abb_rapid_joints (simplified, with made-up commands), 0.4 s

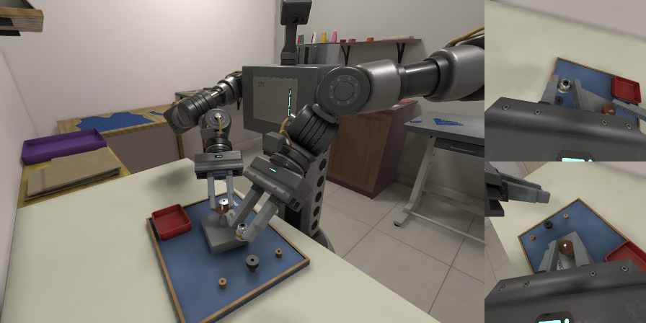R joints 76 -8 -68 81 -56 -38 -83, 575 238 94, 47 65 -60, 81 -58 0, 28. L joints 121 58 -121 119 -48 -26 -43, 615 353 124, 75 -8 -66, -10 -99 0, 28. Torso joints 579. Camera 816 581 388, -60 -68 -42, -74 67 -3
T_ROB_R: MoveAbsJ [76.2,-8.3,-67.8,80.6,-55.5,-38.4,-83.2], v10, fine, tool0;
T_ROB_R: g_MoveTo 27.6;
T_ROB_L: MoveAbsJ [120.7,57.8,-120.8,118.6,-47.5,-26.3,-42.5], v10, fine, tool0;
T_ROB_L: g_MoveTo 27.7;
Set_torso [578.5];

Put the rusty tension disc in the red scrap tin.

T_ROB_R: MoveAbsJ [79.7,-9.5,-64.8,80.2,-64.5,-44.1,-70.7], v100, fine, tool0;
T_ROB_R: g_MoveTo 19.8;
T_ROB_L: g_MoveTo 21.8;
